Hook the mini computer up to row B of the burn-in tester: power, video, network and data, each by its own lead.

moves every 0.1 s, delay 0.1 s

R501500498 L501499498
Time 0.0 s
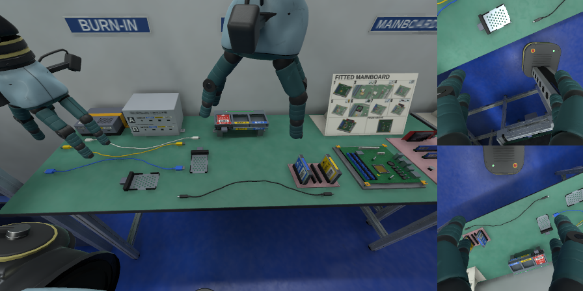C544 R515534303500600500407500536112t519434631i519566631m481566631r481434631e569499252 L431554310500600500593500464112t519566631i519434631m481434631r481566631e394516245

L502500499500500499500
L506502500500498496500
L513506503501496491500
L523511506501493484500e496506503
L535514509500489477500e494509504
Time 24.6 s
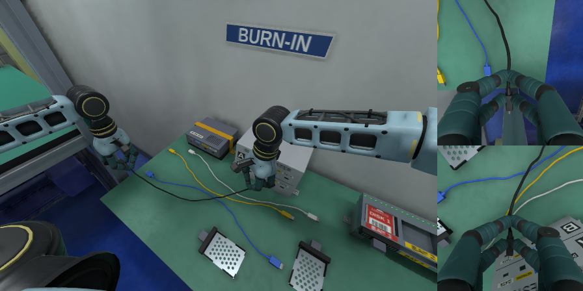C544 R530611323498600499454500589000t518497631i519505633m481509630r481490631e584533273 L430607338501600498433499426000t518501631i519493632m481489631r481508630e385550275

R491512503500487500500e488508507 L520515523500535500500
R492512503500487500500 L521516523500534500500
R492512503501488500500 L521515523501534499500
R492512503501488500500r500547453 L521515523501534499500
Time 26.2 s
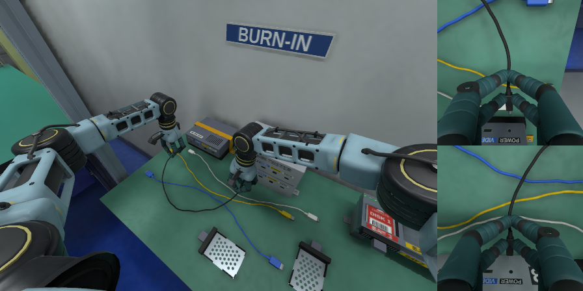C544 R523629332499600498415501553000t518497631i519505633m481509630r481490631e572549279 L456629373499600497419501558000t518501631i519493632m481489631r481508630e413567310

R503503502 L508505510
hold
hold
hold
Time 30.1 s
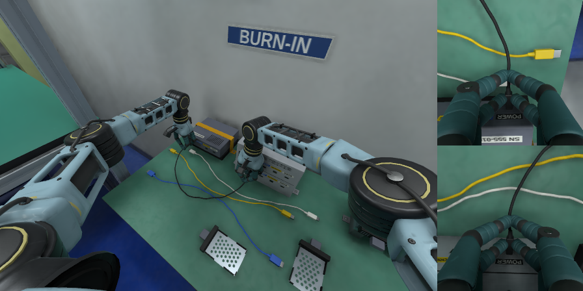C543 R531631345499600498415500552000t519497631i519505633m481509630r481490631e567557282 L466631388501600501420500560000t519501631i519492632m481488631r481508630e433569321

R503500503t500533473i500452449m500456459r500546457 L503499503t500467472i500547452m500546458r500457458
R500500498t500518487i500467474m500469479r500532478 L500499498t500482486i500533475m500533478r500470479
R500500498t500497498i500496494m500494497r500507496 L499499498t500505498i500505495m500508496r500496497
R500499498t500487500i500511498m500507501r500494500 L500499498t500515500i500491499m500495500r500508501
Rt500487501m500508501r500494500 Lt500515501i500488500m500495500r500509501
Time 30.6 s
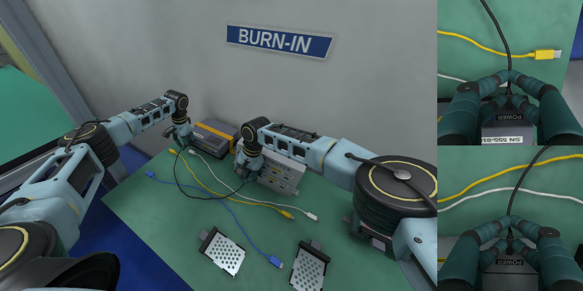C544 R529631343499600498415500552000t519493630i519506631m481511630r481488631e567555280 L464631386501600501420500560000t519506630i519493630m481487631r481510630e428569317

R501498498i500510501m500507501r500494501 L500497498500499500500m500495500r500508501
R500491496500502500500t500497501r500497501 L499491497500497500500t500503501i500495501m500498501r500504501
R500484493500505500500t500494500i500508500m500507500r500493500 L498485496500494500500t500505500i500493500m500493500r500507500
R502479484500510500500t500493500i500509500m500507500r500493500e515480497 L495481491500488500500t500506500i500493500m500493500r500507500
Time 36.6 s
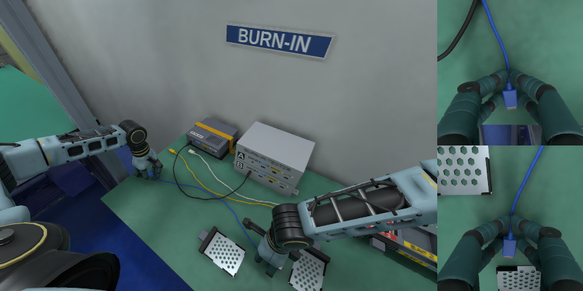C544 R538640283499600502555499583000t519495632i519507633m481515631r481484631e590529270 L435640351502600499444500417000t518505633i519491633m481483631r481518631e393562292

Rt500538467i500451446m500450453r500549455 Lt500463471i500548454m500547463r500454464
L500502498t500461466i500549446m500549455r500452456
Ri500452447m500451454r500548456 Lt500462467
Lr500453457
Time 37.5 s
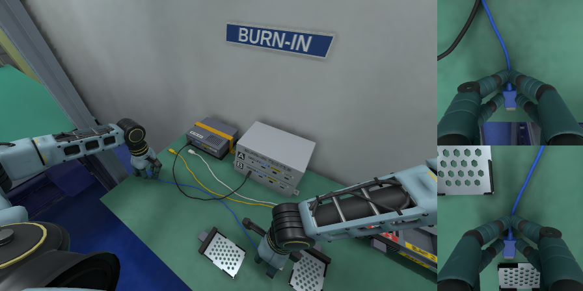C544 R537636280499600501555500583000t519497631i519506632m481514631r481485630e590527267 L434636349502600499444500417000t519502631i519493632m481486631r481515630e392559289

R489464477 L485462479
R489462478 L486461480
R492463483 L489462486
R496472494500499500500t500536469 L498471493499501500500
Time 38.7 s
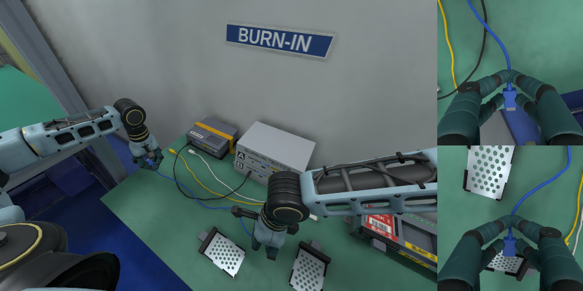C544 R532623290498600499518501598000t519497631i519506632m481514631r481485630e592526266 L444621349501600498416500446000t519502631i519493632m481486631r481514630e394560292

R498509533501466500500e494518512 L530502513501533500500
R499508532501466500500e493518511 L528503514501533500500e521509523
R499508531501467501500e493519511 L527504515501533500500
R500508531501467501500 L525505516500533500500
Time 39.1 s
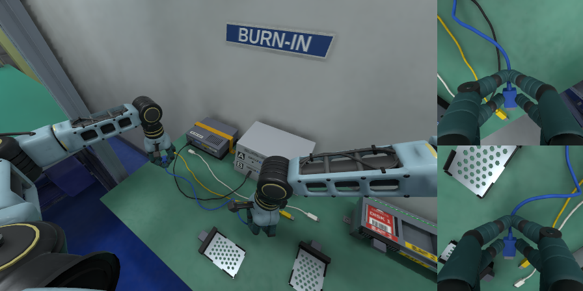C544 R531626300499600499483501599000t519497631i519506632m481514631r481485630e591531269 L452622354500600498403500477000t519502631i519493632m481486631r481514630e399563298

R500508531501467501500 L523506518500533500500
R501508532501466500500 L522508520500533500500
R502507533501466500500 L521509523501533500500i500548448
R503506534501467500500 L520510524501533499500
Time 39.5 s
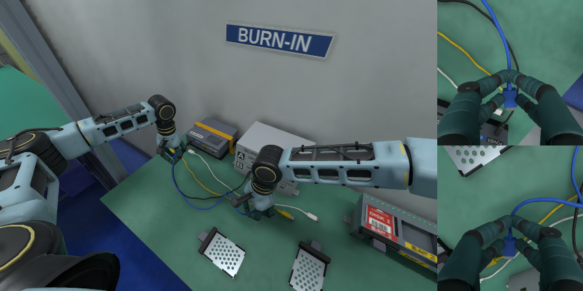C544 R531629312499600498443501582000t519497631i519506632m481514631r481485630e587539273 L461625362499600497402500520000t519502631i519494632m481486631r481514630e409566307

R504506536501468501500 L520510526501532499500
R505505535501471501500e487518508 L520510526501529500500
R507504533501475500500e485516508 L519510524501525500500
R507502529501481500500e487514506 L516509521501518500500
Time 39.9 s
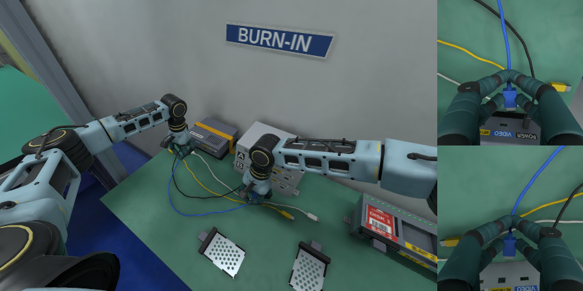C544 R532631324499600497419500558000t519497631i519506632m481514631r481485630e583546276 L467628370499600497415501553000t519502631i519494632m481486631r481514630e418569313

R507501524501489500500e488510505 L513507517501511500500
R505500516e490508505 L509505512501506500500
L506502506
R501499502
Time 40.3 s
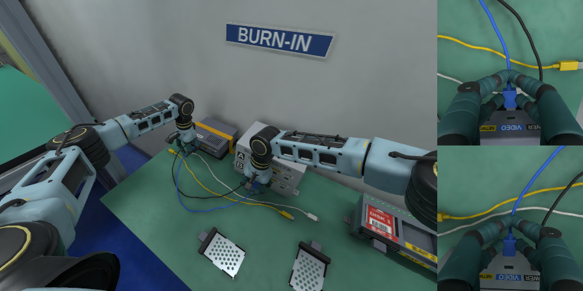C544 R534631331499600497413500550000t519497631i519506632m481514631r481485630e580548277 L470631375499600497421501561000t519502631i519493632m481486631r481514630e425570315

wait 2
L500499499
R501500499
R502500500 L501499501
R504499502 L503499503
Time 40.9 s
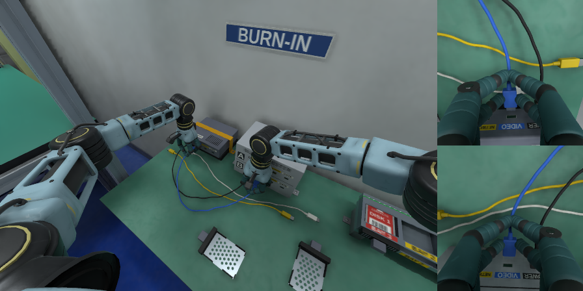C544 R534631331499600498414500550000t519497631i519506632m481514631r481485630e580549277 L470631376499600498421500561000t519502631i519493632m481486631r481514630e425570315

R505499503500499500500 L504499504
R505499503 L505499504
R505499504 L505499504
R504499504 L504499504501499500500
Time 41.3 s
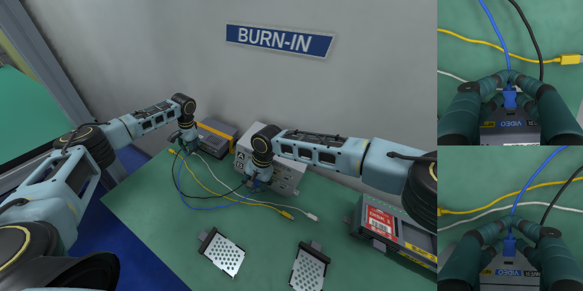C544 R535631333499600498413500550000t519498631i519506632m481514631r481485630e580549277 L471631377499600498421501561000t519502631i519493632m481486631r481514630e427570316

R504499504 L504499504
R505499505 L504499504
R505499505 L505499505
R505500505 L505499506
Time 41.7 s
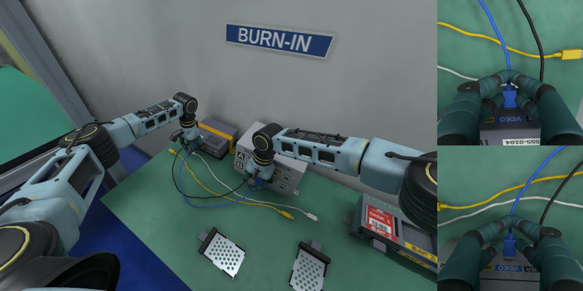C544 R536631334499600498413500549000t519498631i519506632m481514631r481485630e580550277 L473631379499600498421500561000t519502631i519493632m481486631r481514630e429570317

R506500507 L506499508
R507501508 L506499508
R508500509 L507500509
R508501510 L508500510
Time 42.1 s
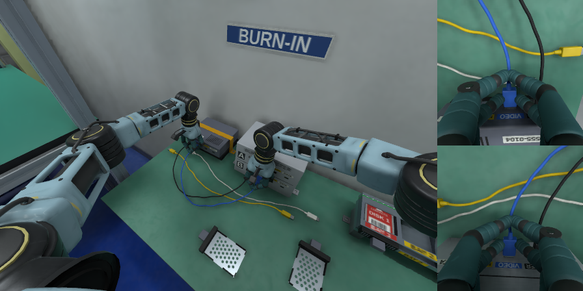C543 R538631337499600497413500549000t519498631i519506632m481514631r481485630e580551279 L474631382499600498421500561000t519502631i519493632m481485631r481514630e433570320

R509501511 L509500511
R507501509 L507500509
hold
hold
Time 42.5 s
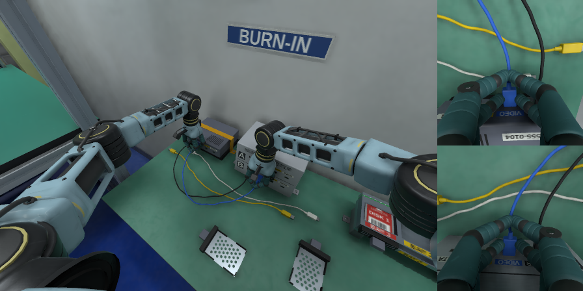C543 R539631339499600497413500549000t519498631i519506632m481514631r481485630e580553280 L475631384499600498421500561000t519502631i519493632m481485631r481514630e437570321

hold
R503500503 L503499503
R500500499t499528478i500458460m500457465r500543467 L500499499t500471477i500542461m500543466r500459468
R500500498t500507493i500481486m500478488r500523489 L499499498t500493492i500519486m500523488r500479489
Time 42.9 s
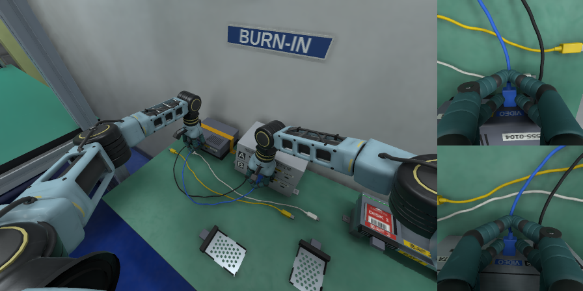C543 R539631338499600497413500549000t519498631i519506632m481514631r481485630e579552280 L475631383499600498421500561000t519502631i519493632m481485631r481514630e437570321

R500499498501500500500t500486500i500509498m500502499r500499499 Lt500514499i500492498m500499499r500502500
Rt500482501i500515500m500507500r500494501 Lt500518500i500484500m500494500r500507501
Rm500507500r500493500 L501498499500500500500t500518501i500482501m500494500r500507501
Rm500506500r500494501 Lt500509501i500489501m500495500r500507501
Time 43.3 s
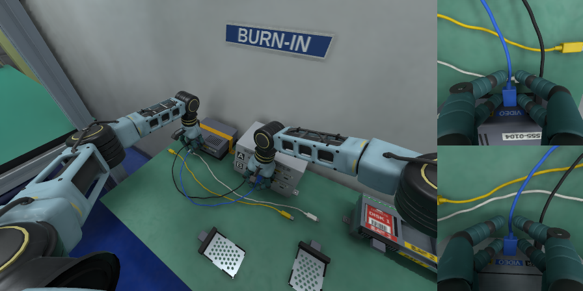C544 R537631336499600498413500549019t519481631i519517631m481520631r481480631e579551277 L474631381499600498421500561021t519520630i519482630m481480631r481519631e432570318

R500498497t500498500m500502500r500498500 Lt500502501i500496501m500498501r500503501
R499493496500503500500 L501493495500497500500r500500501
R498487494500506500500t500499500i500503500m500501500r500499500 L502489493500493500500t500499500i500501500m500501500r500499500
R496483489500512500500e503486498 L505486489500486500500t500499500i500501500
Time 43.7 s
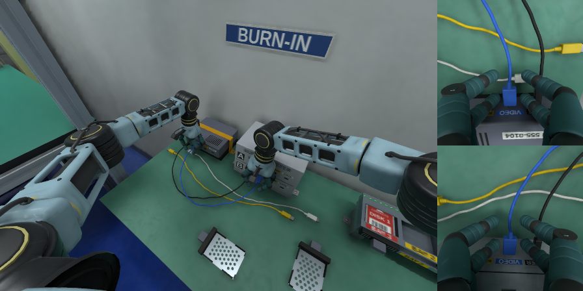C544 R537630336499600498414500551025t519479631i519520631m481522631r481478631e580550277 L474630381499600498420500560028t519522631i519478631m481478631r481522632e432570318

R494482484500517500500e505483497 L507486485500481500500
R493483477500523500500t500499500e509480494 L509488480500474500500
R495486472500527500500e512479492 L511490476500470500500m500499500
R501490469500530500500 L511492475500467500500
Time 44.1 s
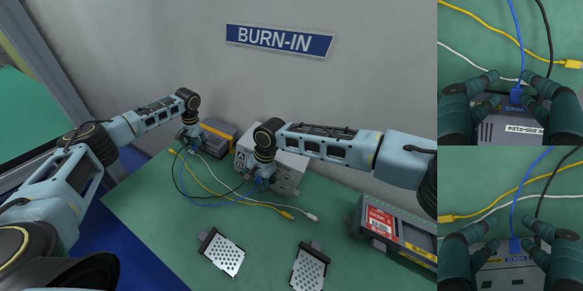C544 R535623330499600499429500570029t519478631i519523631m481523631r481477631e583542275 L477625375499600499406500535026t519521631i519479631m481479631r481521631e428569317

R507493469500532500500 L512494475500466500500
R513496471499532500500 L512497476500466500500e494499498
R518498474499532500500 L512498476499466500500e495500498
R520499476499532500500 L511499477499465500500
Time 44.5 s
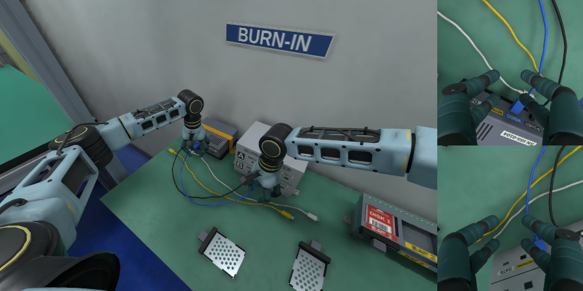C544 R537622321499600500455499589029t519477631i519523631m481523631r481477631e588538272 L480624368500600499400500501026t519521631i519479631m481478631r481521631e425570316

R522499478499532500500 L511500477499465500500
R523500478499532500500e519489485 L511501476500465500500
R525501480500532500500e518490485 L511503476500466500500
R527506482500531500500e516492486 L511505475500466500500
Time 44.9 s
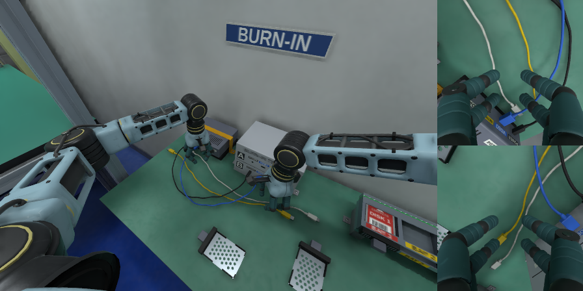C544 R544622314498600500491500600029t519477631i519523631m481523631r481477631e595534267 L484624361500600499408500462026t519521631i519479631m481478631r481521631e423570315

R526511486500530500500 L512507475500468500500
R521516494499526500500 L511510477500471500500
R515520501499521500500e505514502 L509512481500476499500
R509521505500514500500e503518505 L506514486500483499500
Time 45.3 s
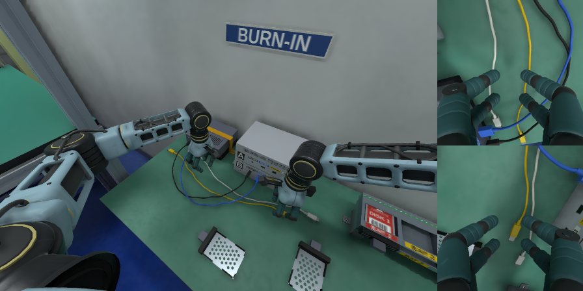C544 R553627311498600500527500596029t519477631i519523631m481523631r481477631e600533264 L488628353500600499429500429026t519521631i519479631m481478631r481521631e422573314

R506518505500508500500e502518505 L504513491500490499500
R503511503e502513503 L502509494
L501505496
R501501499
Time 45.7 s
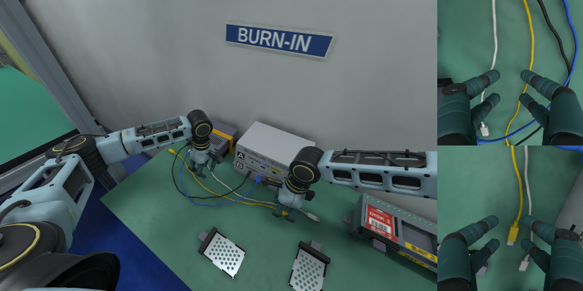C544 R554631313498600500533500594029t519477631i519523631m481523631r481477631e601537264 L489631350501600499436500423026t519521631i519479631m481478631r481521631e421575313

hold
hold
hold
R501505500
R502510500500501500500
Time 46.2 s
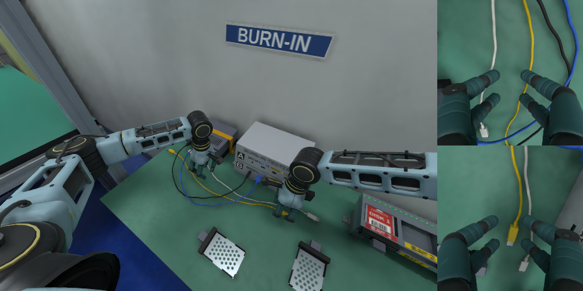C544 R554632313498600500533500594029t519477631i519523631m481523631r481477631e601538265 L489632350501600499436500423026t519521631i519479631m481478631r481521631e421575313

R502514500
R503515500501502499500
R502515500
R501514499e500513503
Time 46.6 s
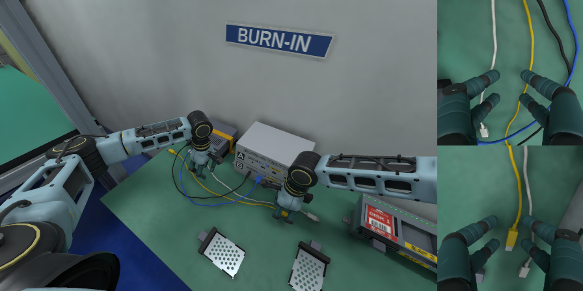C544 R555637313499600501535500594029t519477631i519523631m481523631r481477631e600541266 L489632350501600499436500423026t519521631i519479631m481478631r481521631e421575313

R500511499500500500500e502513501
R500507499500501501500e503513500
R499503500500506501500e502509500
R499501501500511500500
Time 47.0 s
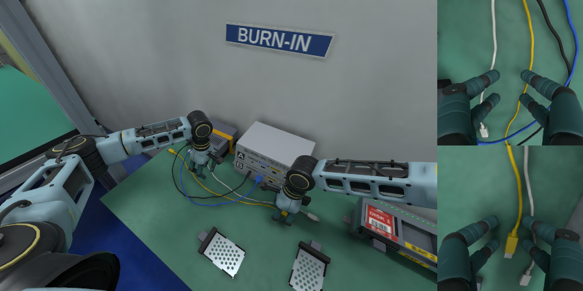C544 R555640313499600501536500593029t519477631i519523631m481523631r481477631e601544266 L489631350501600499436500423026t519521631i519479631m481478631r481521631e421575313

R499500503500516500500
R499500504500518500500t500505500i500495500m500495500r500505500 L500499499
R499501502500514500500
R499502500t500505500i500495500r500505500
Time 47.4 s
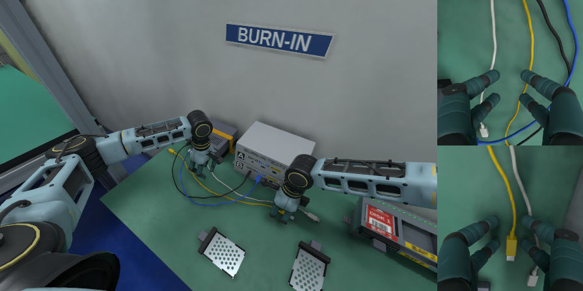C544 R555640315499600500553500585023t519481631i519520631m481520631r481480631e600545267 L489631350501600499436500423026t519521631i519479631m481478631r481521631e421575313

Rt500505500i500495500m500495500r500505500
Rt500505500i500495500r500505500
Rt500505500i500495500m500495500r500505500
Rt500505500i500495500m500495500r500505500
